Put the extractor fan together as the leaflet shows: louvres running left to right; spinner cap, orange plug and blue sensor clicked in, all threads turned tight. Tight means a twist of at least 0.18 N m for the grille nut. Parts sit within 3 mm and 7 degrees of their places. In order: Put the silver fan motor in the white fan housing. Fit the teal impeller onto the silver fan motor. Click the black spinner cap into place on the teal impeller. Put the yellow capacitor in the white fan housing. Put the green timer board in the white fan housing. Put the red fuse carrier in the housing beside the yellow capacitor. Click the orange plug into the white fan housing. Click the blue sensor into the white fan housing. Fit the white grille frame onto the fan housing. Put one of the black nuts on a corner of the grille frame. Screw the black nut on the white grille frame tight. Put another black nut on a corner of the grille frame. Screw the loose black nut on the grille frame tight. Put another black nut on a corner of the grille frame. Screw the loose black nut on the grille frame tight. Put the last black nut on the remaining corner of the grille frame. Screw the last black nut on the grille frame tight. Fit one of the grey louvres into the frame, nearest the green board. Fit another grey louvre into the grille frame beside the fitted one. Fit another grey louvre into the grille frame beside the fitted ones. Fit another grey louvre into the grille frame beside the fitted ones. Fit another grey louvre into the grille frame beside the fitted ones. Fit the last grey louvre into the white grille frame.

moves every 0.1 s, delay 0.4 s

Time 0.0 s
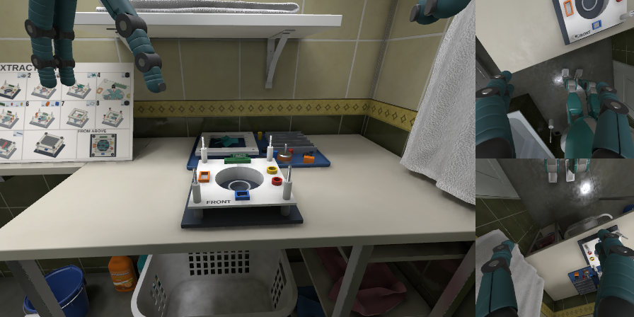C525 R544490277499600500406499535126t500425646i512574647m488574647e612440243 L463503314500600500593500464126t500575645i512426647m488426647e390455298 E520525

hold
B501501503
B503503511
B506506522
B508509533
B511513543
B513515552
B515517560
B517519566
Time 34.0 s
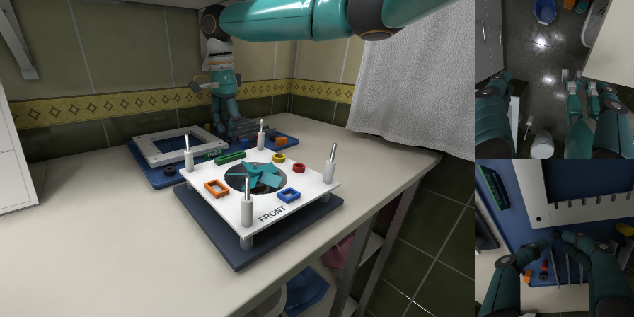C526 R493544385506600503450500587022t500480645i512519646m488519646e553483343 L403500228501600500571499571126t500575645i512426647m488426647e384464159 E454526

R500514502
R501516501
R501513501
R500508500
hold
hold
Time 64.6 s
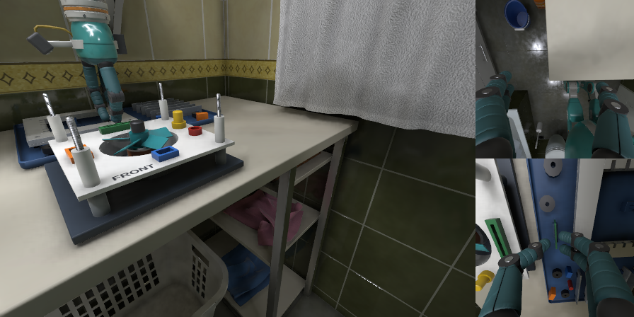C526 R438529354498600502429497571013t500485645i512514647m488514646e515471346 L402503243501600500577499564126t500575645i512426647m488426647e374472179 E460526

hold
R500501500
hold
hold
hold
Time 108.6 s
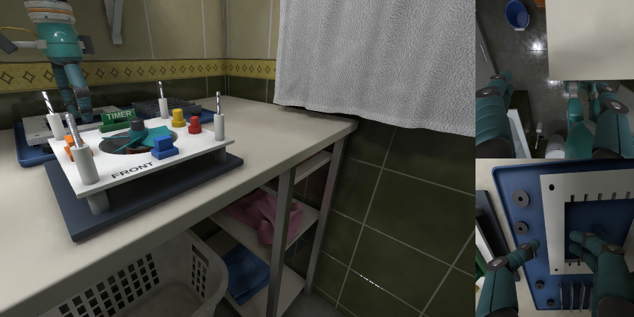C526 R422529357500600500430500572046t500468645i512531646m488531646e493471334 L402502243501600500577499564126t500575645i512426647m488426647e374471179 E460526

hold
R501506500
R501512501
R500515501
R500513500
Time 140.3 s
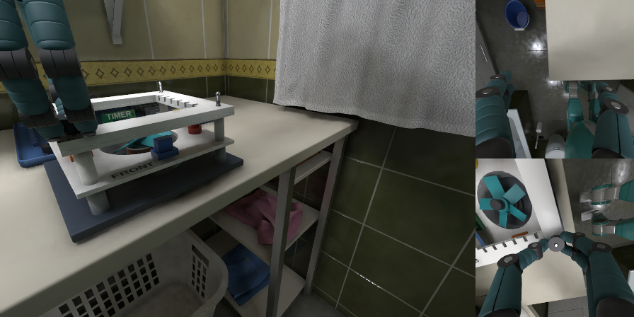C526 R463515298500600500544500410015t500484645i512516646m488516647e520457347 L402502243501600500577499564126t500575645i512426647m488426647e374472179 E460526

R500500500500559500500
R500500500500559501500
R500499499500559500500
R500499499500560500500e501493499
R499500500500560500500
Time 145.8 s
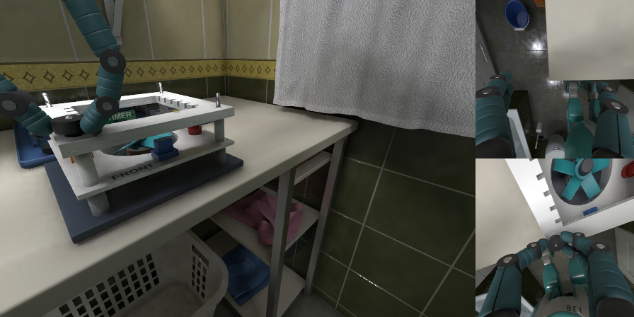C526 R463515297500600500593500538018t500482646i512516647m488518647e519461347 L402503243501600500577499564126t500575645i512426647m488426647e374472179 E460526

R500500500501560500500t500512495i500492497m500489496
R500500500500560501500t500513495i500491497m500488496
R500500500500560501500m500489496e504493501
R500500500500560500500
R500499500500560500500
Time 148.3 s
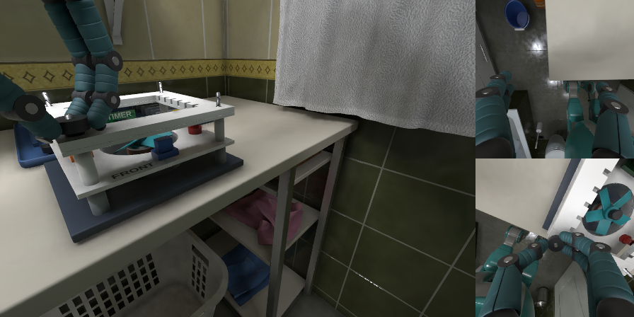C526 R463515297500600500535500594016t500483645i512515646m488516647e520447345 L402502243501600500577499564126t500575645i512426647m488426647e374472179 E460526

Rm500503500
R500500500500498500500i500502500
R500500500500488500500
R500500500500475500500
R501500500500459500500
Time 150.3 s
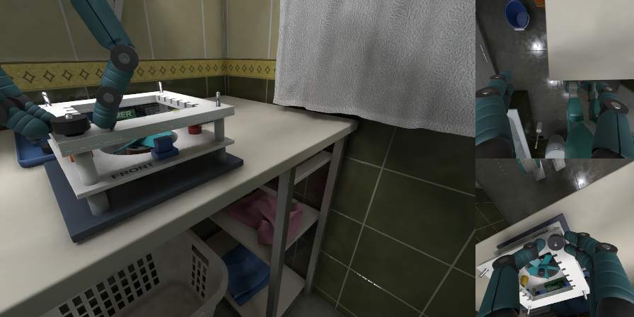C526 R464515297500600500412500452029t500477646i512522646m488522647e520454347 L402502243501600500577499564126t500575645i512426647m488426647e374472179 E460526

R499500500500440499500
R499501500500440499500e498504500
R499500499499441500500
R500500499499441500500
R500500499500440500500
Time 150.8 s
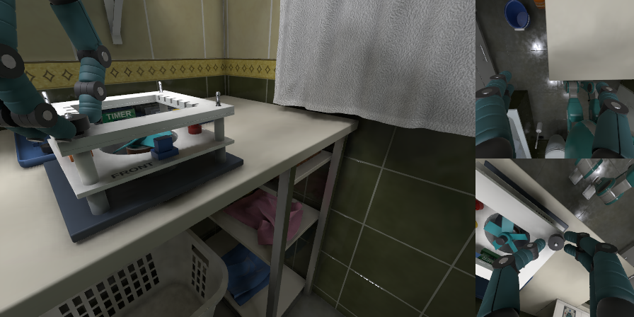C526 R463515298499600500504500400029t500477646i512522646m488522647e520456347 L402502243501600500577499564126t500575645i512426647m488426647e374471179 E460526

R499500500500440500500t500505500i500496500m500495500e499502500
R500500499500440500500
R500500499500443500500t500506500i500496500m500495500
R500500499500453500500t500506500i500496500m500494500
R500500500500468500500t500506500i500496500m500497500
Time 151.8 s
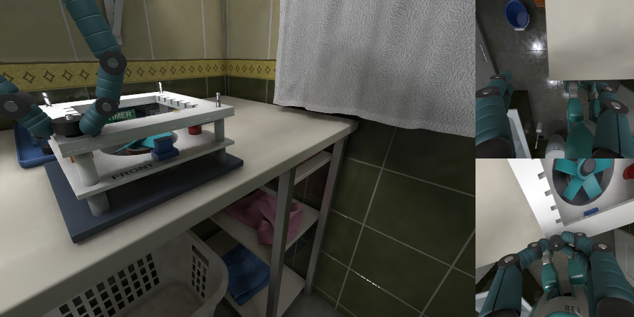C526 R463515297500600500587500549017t500483646i512517647m488517647e519462347 L402502243501600500577499564126t500575645i512426647m488426647e374472179 E460526

R500500501501557500500t500521490i500487495m500483493
R501499501500557500500t500523489i500485494m500481492
R501499501500557501500t500521490i500487495m500483493e503493500
R501500500500557500500
R501499500500557500500t500523489i500484494m500481492
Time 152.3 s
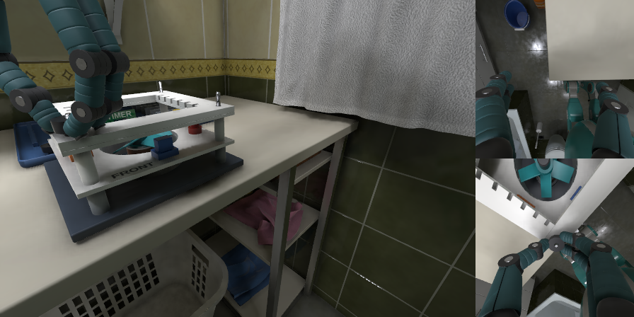C526 R463515297500600500598500480014t500484645i512515646m488516647e519460347 L402502243501600500577499564126t500575645i512426647m488426647e374472179 E460526

R500499500500557500500t500525487i500482493m500479491
R500499500501558500500t500527486i500481492m500478490e501493500
R500499500501558500500t500524488i500483493m500480492
R500499499501557501500t500525487m500479491
R500499499500557501500t500526486i500481492m500478491e501493499
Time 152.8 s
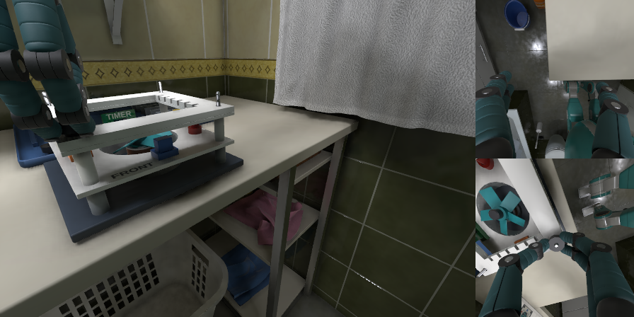C526 R463515298500600500530500405014t500485645i512515646m488516646e520458347 L402502243501600500577499564126t500575645i512426647m488426647e374472179 E460526

R500499499500557500500
R499499499500558500500
R499499500501558500500t500524488i500483493m500480492
R499499500501557500500t500525487m500479491e500493499
R499499500500556500500t500527486i500482492
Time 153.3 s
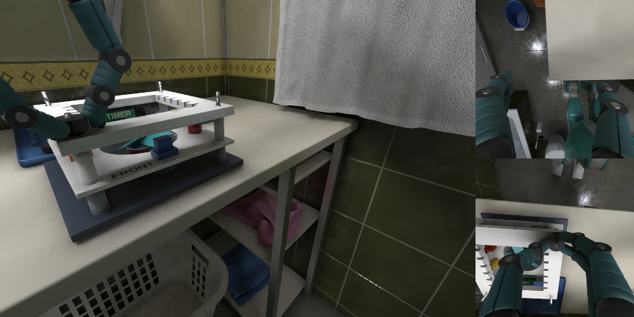C526 R464515297500600500431500428014t500485645i512515646m488516646e521455347 L402502243501600500577499564126t500575645i512426647m488426647e374472179 E460526

R499499500500553501500
R499499500501549501500e499493498
R499499501501543500500
R499499501500540500500
R499499501500537500500
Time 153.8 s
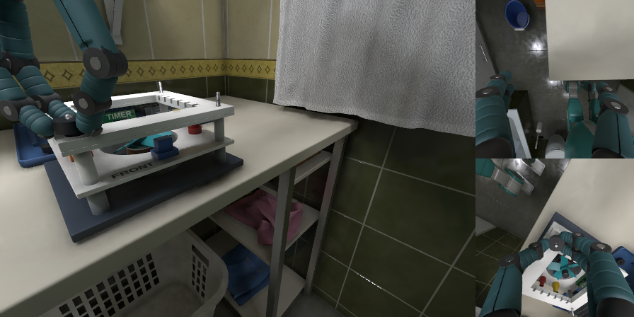C526 R464515297500600500403500526013t500485645i512515646m488515646e520452346 L402502243501600500577499564126t500575645i512426647m488426647e374472179 E460526

R499499501500533500500
R499499501500530500500e501493499
R499499501500528500500
R499499502500525500500m500477490
R500499502500522500500
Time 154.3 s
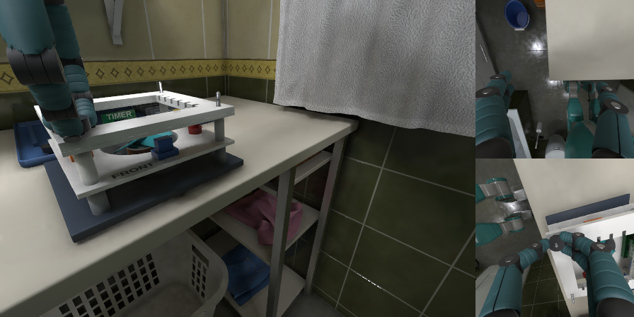C526 R464515296500600500451500587014t500485645i512515646m488516647e520450346 L402502243501600500577499564126t500575645i512426647m488426647e374472179 E460526

R500499501500520500500
R500500501501517500500
R501500501501511500500
Ri500485493m500475489
hold
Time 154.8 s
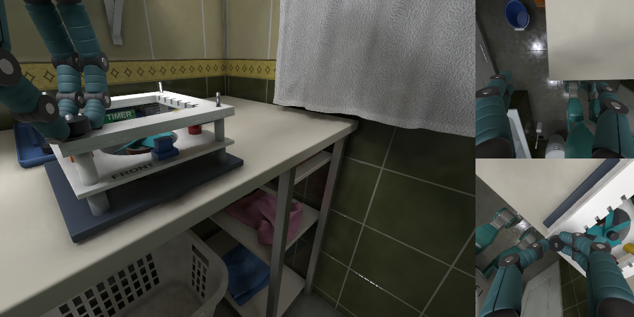C526 R463515296500600500495500600014t500484645i512514646m488516647e520448345 L402502243501600500577499564126t500575645i512426647m488426647e374472179 E460526

hold
R502500501t500514494i500493497m500487495
R501499500t500499500i500499500m500499500
R501491500t500499500i500502500m500501500
R501482502500499500500i500501500
R502481509500495500500t500500499i500501499m500501499
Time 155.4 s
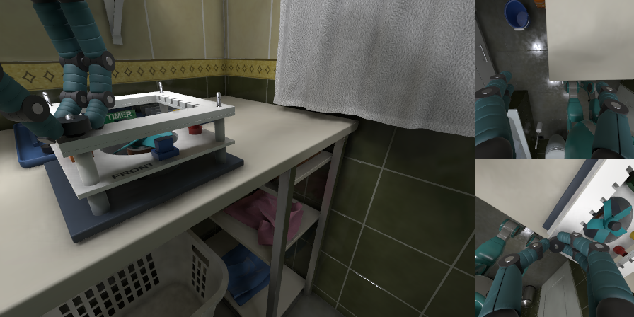C526 R463515296500600500512500599013t500485645i512512645m488517647e520448345 L402502243501600500577499564126t500575645i512426647m488426647e374472179 E460526

R502487518500490500500t500494500i500507501m500506500
R502493524500488500500t500493500i500508501m500505500
R502497527501487501500i500508501
R502498527501486501500
R502499526501486500500
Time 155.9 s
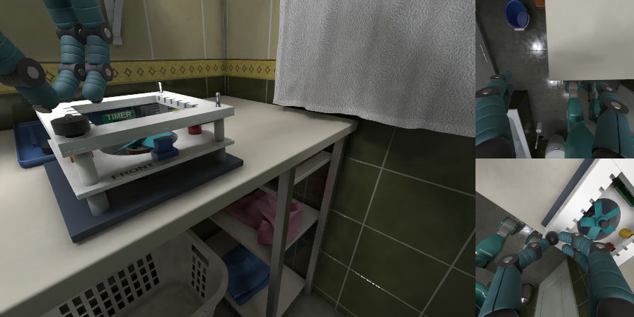C526 R463509299500600501507499600017t500483645i512514645m488519647e521445345 L402502243501600500577499564126t500575645i512426647m488426647e374472179 E460526

R502499526501487500500
R502499527502487501500
R502500527502487501500e512501501
R502500526501487500500e512500501
R501499526501487500500e511500501
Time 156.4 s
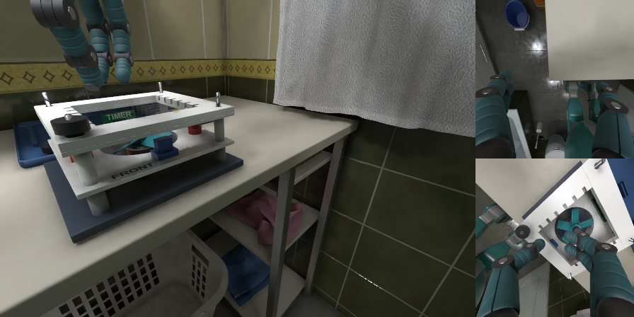C526 R464507314498600502482498598030t500476645i512523646m488523647e530447347 L402502243501600500577499564126t500575645i512426647m488426647e374472179 E460526

R502500527502487500500
R502501527502486500500
R502501526502486500500
R502500526502487501500
R502501526502487501500
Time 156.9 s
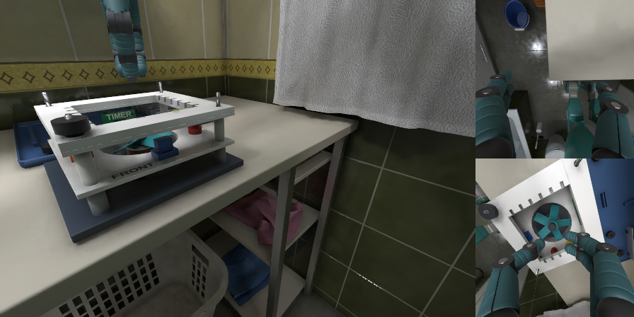C526 R465507328497600503458496591030t500476645i512523646m488523647e538447348 L402502243501600500577499564126t500575645i512426647m488426647e374472179 E460526

R502503526502487500500
R502504527502487500500
R502505526502487500500
R502508525502486500500
R501512524502486500500
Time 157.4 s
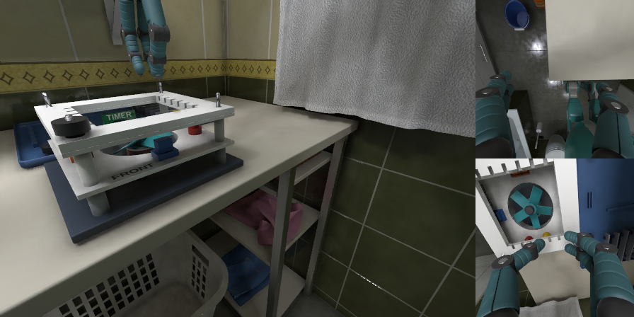C526 R466507343495600506437492577030t500476645i512523646m488523647e543449349 L402502243501600500577499564126t500575645i512426647m488426647e374472179 E460526

R500514522502486500500
R500518519503486500500
R499520517503486500500
R498522514502486500500
R496522513501486500500e496506501
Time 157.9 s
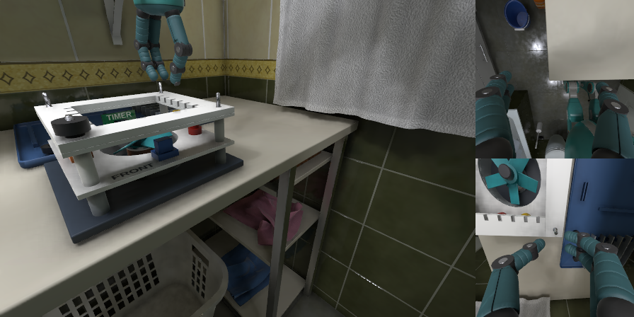C526 R466512357493599508419490558030t500476645i512523646m488523647e545453350 L402502243501600500577499564126t500575645i512426647m488426647e374472179 E460526

R494522514500485498500e490508501
R491519515499484497500e484510501
R488515516497484496500
R486509517496484495500
R487505514496486495500
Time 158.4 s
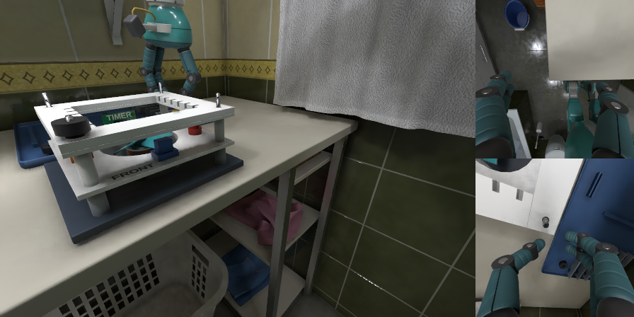C526 R465523365492599509407489534030t500476645i512523646m488523647e544457350 L402502243501600500577499564126t500575645i512426647m488426647e374472179 E460526

R490502511497490496500
R495502506498495498500
R499503502
R500503501
R500502500
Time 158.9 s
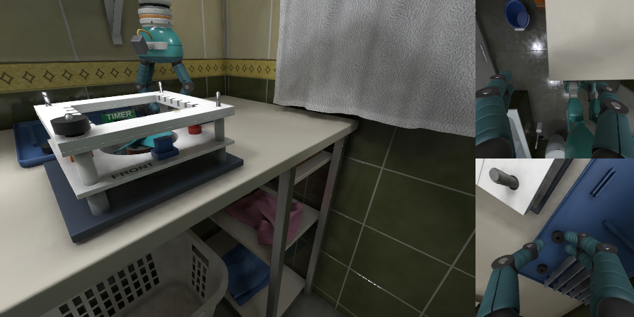C526 R458529373498600501400498507030t500476645i512523646m488523647e532462350 L402502243501600500577499564126t500575645i512426647m488426647e374472179 E460526

R500502500
hold
hold
hold
R500507500
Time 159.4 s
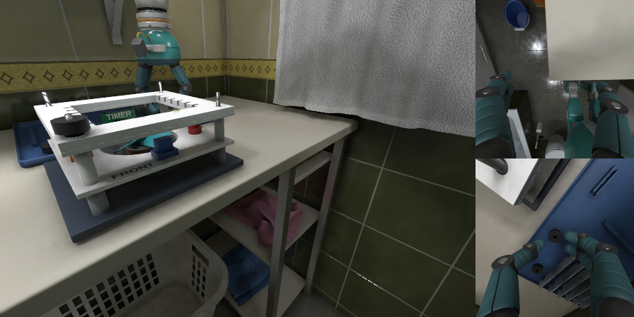C526 R458530374500600500400500505030t500476645i512523646m488523647e528464350 L402502243501600500577499564126t500575645i512426647m488426647e374472179 E460526

R501514500
R501516500
R500514500t500504500i500496500m500495500
R500509500t500505500i500495500m500494500
Rt500505500m500494500
R501501500500500499500t500505500i500495500m500494500
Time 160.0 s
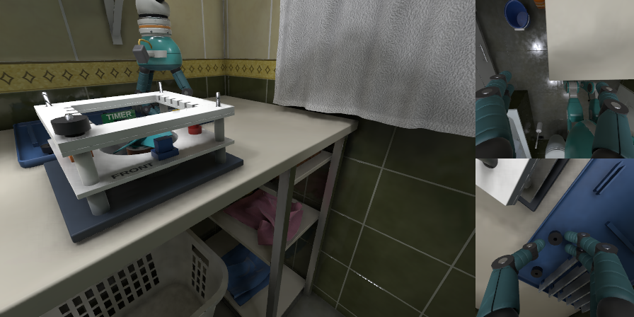C526 R458534374500600500400500505030t500476645i512523646m488523647e528465350 L402502243501600500577499564126t500575645i512426647m488426647e374472179 E460526

Rt500505500i500495500m500494500
Rt500499500i500495500m500494500
Rt500504498i500497499m500496498
Rt500510496i500494497m500494497
R500500500t500515494i500493496m500492496
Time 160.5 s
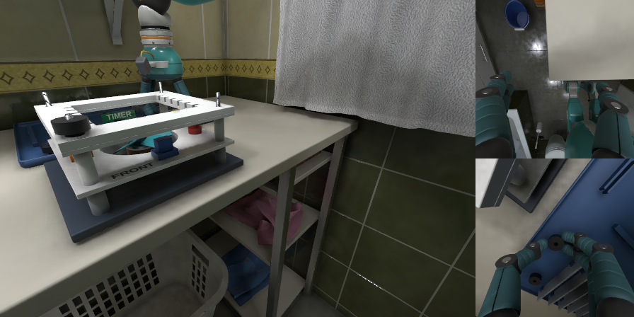C526 R458537374500600500400500505019t500481645i512518647m488518647e528467350 L402502243501600500577499564126t500575645i512426647m488426647e374472179 E460526

R500496500i500492497
R501491499500499501500i500491497m500491497
R508487499501492502500t500512496
R516484499501482503500
R525483497501472505500e537487503
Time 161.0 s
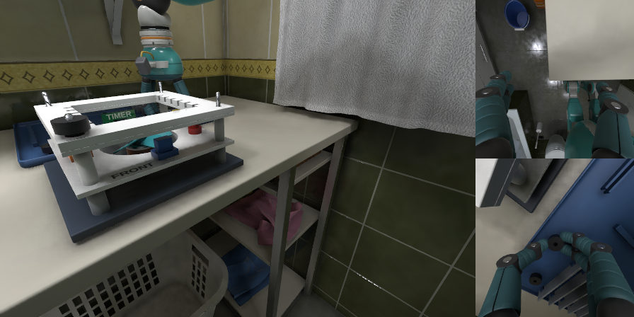C526 R458537374500600500400500505016t500483645i512516646m488515646e528467350 L402502243501600500577499564126t500575645i512426647m488426647e374472179 E460526

R531484495501464506500e545486501
R531483491502460504500e541488499
R526483486502459502500e533490497
R520483481502458500500e525490497
R516482479503459499500e519490496
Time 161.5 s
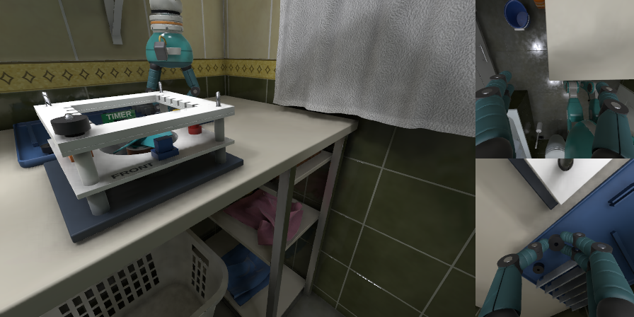C526 R464530374495600501402496480015t500484645i512516646m488516646e538463351 L402502243501600500577499564126t500575645i512426647m488426647e374472179 E460526

R513484476503459498500e515490496
R512485474502458497500
R511486473502459497500
R510487473502459498500
R509487472501458498500
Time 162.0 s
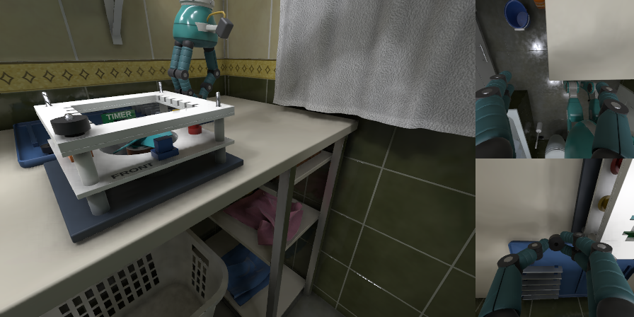C526 R478521366491600501444495417015t500484645i512516646m488516646e556457349 L402502243501600500577499564126t500575645i512426647m488426647e374472179 E460526

R508488471501459497500
R508489471501459498500
R509490471501459498500e504492497
R509491471500459498500
R508491470500458498500
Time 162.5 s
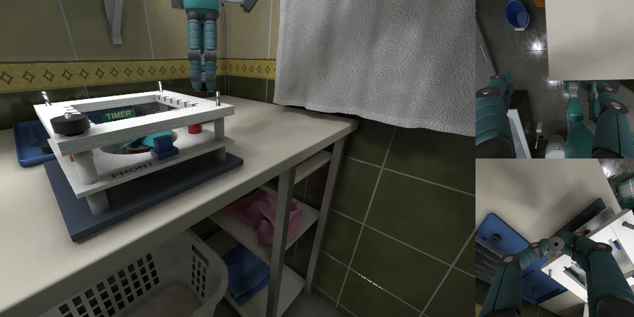C526 R484513351495600500519501402015t500484645i512516646m488516646e562453348 L402502243501600500577499564126t500575645i512426647m488426647e374472179 E460526

R507491472500460498500
R507492474500464499500
R505494480499473499500
R503496488499483499500
R501500495500492500500
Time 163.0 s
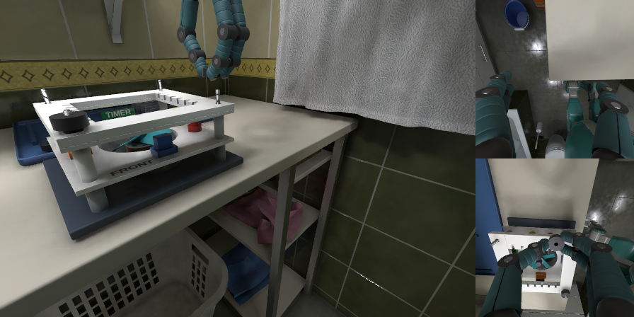C526 R488502331498600500583501444015t500484645i512516646m488516646e563445343 L401496239501600500576499564126t500575645i512426647m488426647e373466175 E460526

R501503498500497500500
R501504500
R500503500
R500502500
hold
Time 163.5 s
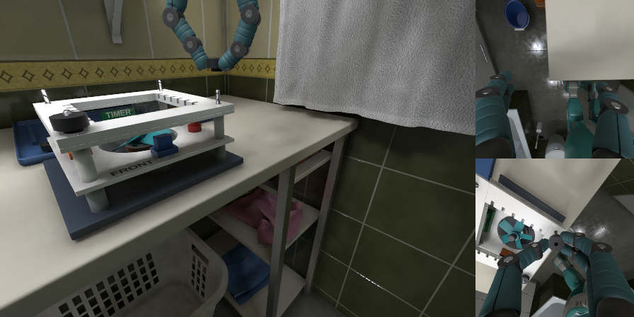C526 R490500322500600500599500485015t500484645i512516646m488516646e562444343 L401497239501600500576499564126t500575645i512426647m488426647e373466175 E460526

hold
hold
R499505500500500501500
R499510500500500502500
R500509500
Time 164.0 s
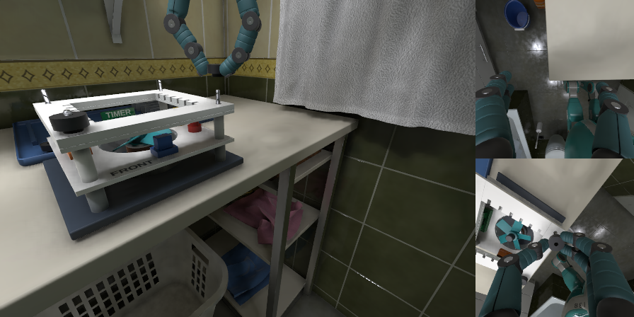C526 R490501322500600500599500485015t500484645i512516646m488516646e562445343 L401497239501600500576499564126t500575645i512426647m488426647e373466175 E460526

R500506500e502499500
R500506500e500499500
R500507500e499500500
hold
R500501500
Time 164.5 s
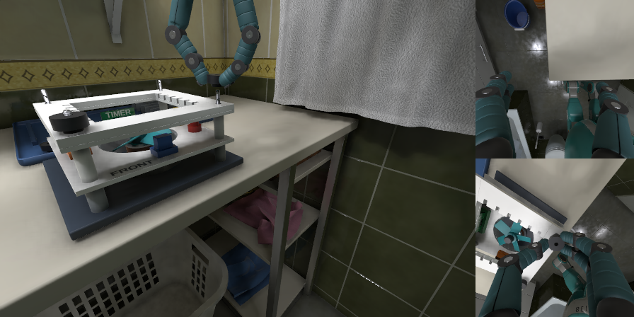C526 R490504322498600500599502485015t500484645i512516646m488516646e563446343 L401497239501600500576499564126t500575645i512426647m488426647e373466175 E460526

R500500500
hold
R500501500
R500505500
R500508500500502500500
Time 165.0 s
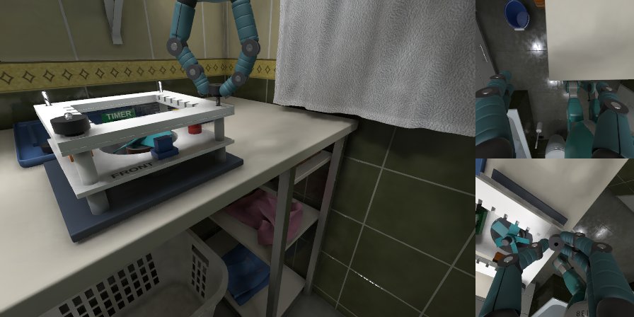C526 R491512326498600500599502485015t500484645i512516646m488516646e564451347 L402502243501600500577499564126t500575645i512426647m488426647e374472179 E460526

R500506501500512500500
R500502501500524500500
R500501501500539500500
R500501501500551500500
R501501501501556500500
R501501501501557500500e500497500
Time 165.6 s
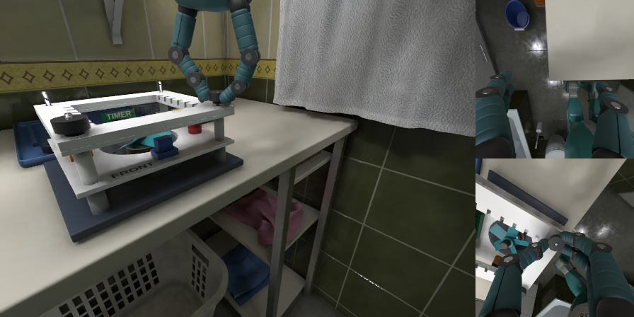C526 R491514326498600500598502478015t500484645i512516646m488516646e564452347 L402502243501600500577499564126t500575645i512426647m488426647e374472179 E460526

R501501501500558500500
R501501501500558500500
R501501500500556500500e498496499
R501501500501556500500
R501501500501557500500
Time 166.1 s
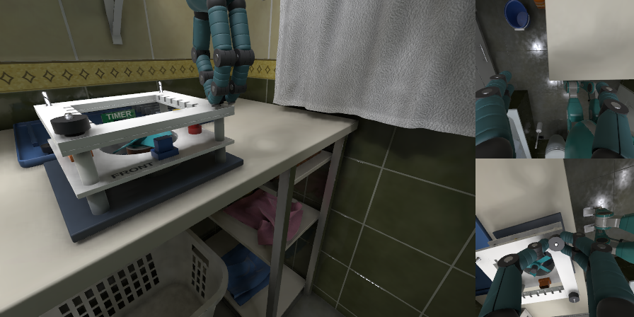C526 R491514326499600502544502410015t500484645i512516646m488516646e564452347 L402502243501600500577499564126t500575645i512426647m488426647e374471179 E460526

R500501499500557500500
R500501499500556500500
R500501499500556500500e499498500
R500501499500557500500
R500501499500557500500
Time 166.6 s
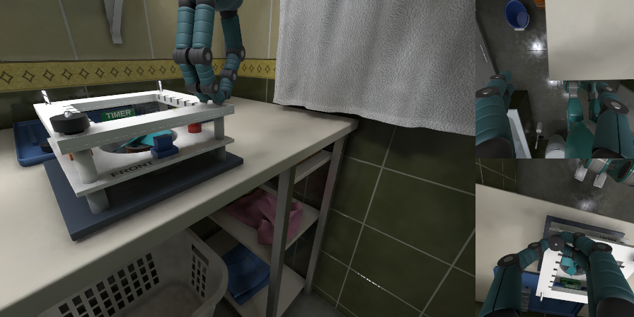C526 R491509322501600502442502418015t500484645i512516646m488516646e562445343 L401497239501600500576499564126t500575645i512426647m488426647e373466175 E460526

R499501499500556500500e500498500
R499501499500556500500
R499501499500556500500
R499501499500557500500e500498499
R498501500500557500500
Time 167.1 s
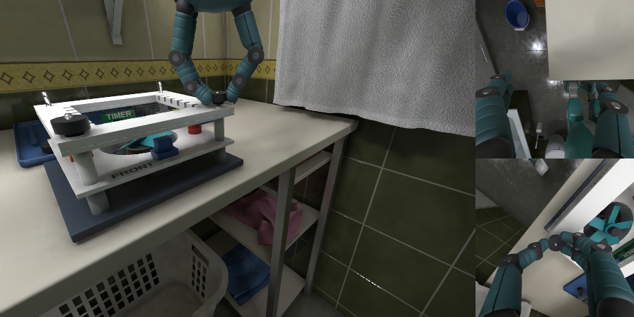C526 R492514326502600500401502510015t500484645i512516646m488515646e563450347 L402502243501600500577499564126t500575645i512426647m488426647e374472179 E460526

R498501500500556500500
R498501500501556500500e499495499
R498501500501557500500
R498501500500557500500
R499501501500554500500t500509496i500494498m500493498
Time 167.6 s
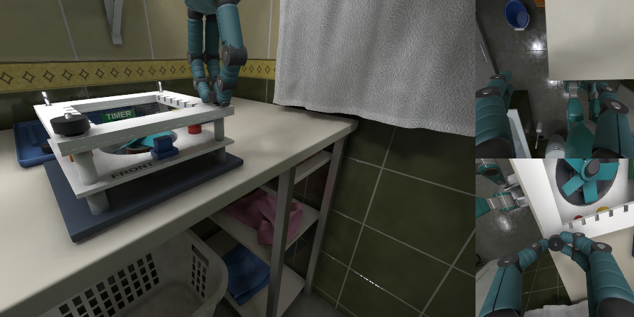C526 R492514325501600498460502592015t500483645i512516646m488515646e563449346 L402502243501600500577499564126t500575645i512426647m488426647e374472179 E460526

R499501501500544500500t500503499i500498499m500498499
R499501501500533500500t500499500i500501500m500501500
R499501501500518500500t500498500i500502500m500502500
Rt500497500i500503500m500503500
Rt500496500i500504500m500504500
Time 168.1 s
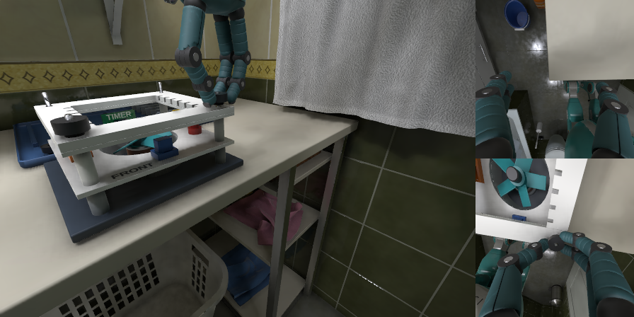C526 R491514325499600498559502580015t500483645i512516646m488515646e564448346 L402502243501600500577499564126t500575645i512426647m488426647e374472179 E460526

Rt500495500i500505500m500505500
Ri500503500
R500500500500498500500t500498500m500502500
R500500500501488500500
R500500499501475501500
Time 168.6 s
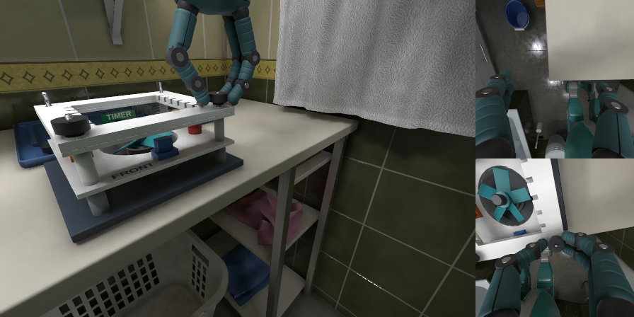C526 R491515325499600498581502559022t500480645i512519646m488519647e564448346 L402502243501600500577499564126t500575645i512426647m488426647e374472179 E460526

R501500499500459501500e502498499
R501500500500447500500
R501499500500442500500
R501500500500441501500
R501500500500441501500
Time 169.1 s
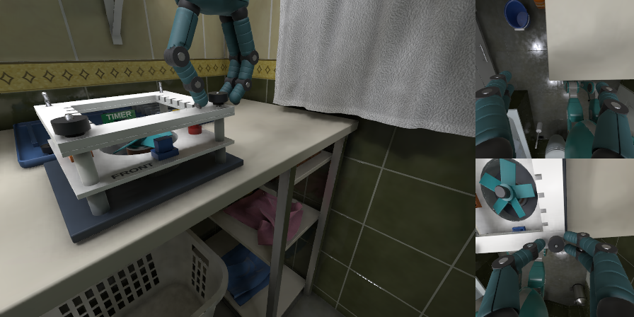C526 R491515325499600499568502573029t500476645i512522646m488523647e564449346 L402502243501600500577499564126t500575645i512426647m488426647e374472179 E460526

R501500500501440501500e501501500
R500500500501441500500
R500500501500441500500
R501501501500441500500e502501500
R501500501500441500500
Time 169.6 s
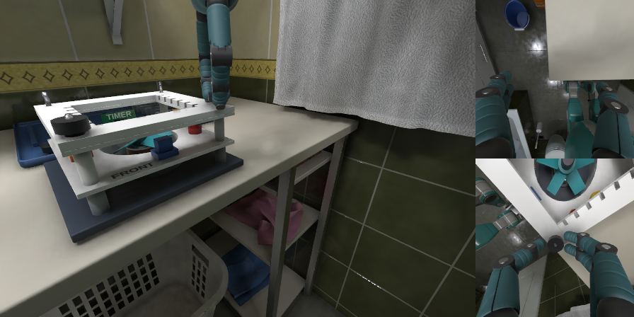C526 R492515325499600499470501595029t500476645i512522646m488523647e564449346 L402502243501600500577499564126t500575645i512426647m488426647e374472179 E460526

R500500501500441500500
R500500501500440500500e500500500
R500500501500440500500
R499499501500440500500
R499500501500441500500
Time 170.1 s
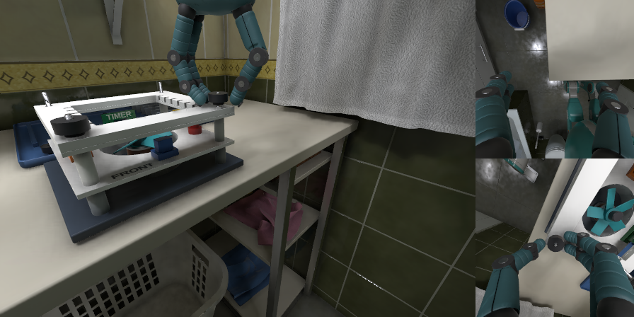C526 R492515325499600499401500516029t500476645i512522646m488523647e564450346 L402502243501600500577499564126t500575645i512426647m488426647e374472179 E460526

R499501500500441500500e499501501
R499501500500441500500
R499500500500440500500
R500500500500441500500
R499500500500440500500e499499500
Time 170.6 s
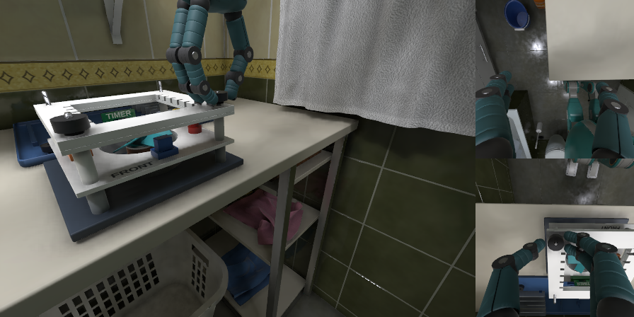C526 R492514326500600500443500418029t500476645i512522646m488523647e564451347 L402502243501600500577499564126t500575645i512426647m488426647e374471179 E460526

R499500499499440500500
R499499499499441500500t500504500i500497501m500496500
R500500499500441500500t500505500i500496501m500495500
R500500499500443500500t500505500i500496500m500495500
R500500499500453500500t500505500i500494500m500495500e499500500
